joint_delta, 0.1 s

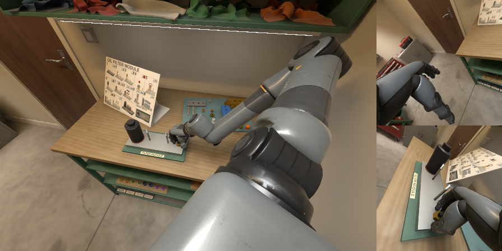R joints 21 106 -74 134 -3 -30 102, 407 -323 51, 0 1 -100, 100 3 0, 28, tips 16 21 124, 25 66 124, 6 65 125, -13 40 67. L joints 20 47 -7 128 39 -97 36, 541 273 255, 0 0 -100, -100 0 0, 96, tips 17 13 122, 29 -106 123, 6 -107 125, -18 -107 121. Torso joints 731. Base. Head -48 48. Camera 101 -58 624, 45 -50 -74, -74 -67 0

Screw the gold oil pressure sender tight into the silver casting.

R498488500503506465518488t501508499i500496500m500499500r500500500 L502500499499500499500500
